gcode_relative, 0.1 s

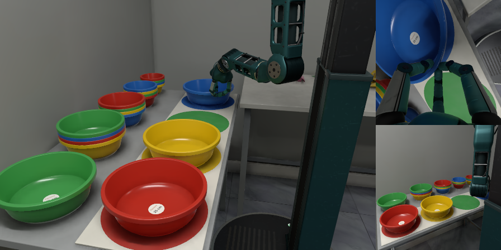R 300 -295 76, 18 -34 -92, -42 82 -39, 8, tips 0 -20 152, 8 5 149, -7 4 149. Base. Camera 119 992 495, 22 -89 -40, -97 -24 -1

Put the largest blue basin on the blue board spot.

G91 G1 X0.0 Y0.0 Z0.0 A0.0 B0.0 C0.0 S30.0
M100 (index) 1.8 0.0 0.1
M100 (middle) -1.9 1.1 0.3
